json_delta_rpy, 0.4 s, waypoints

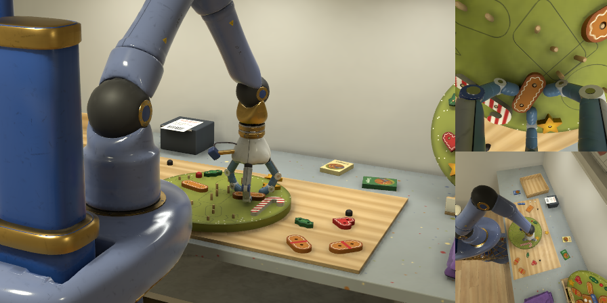R 475 -75 29, 0 0 -100, 97 25 0, 42, tips 0 -30 133, 24 15 132, -25 15 132. Base. Camera -1008 -715 650, 86 41 -30, 43 -90 2

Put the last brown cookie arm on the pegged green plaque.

{"arm": {"position": {"x": 0.0, "y": 0.0, "z": 3.7}, "grip": 0.35, "thumb": {"thumb_x": 0.0, "thumb_y": -3.0, "thumb_z": 1.0}, "index": {"index_x": 4.1, "index_y": 1.6, "index_z": 0.3}, "middle": {"middle_x": -3.9, "middle_y": 1.4, "middle_z": 1.1}}, "base": {"forward": 0.1, "left": 0.0, "turn_left": 0.0}}
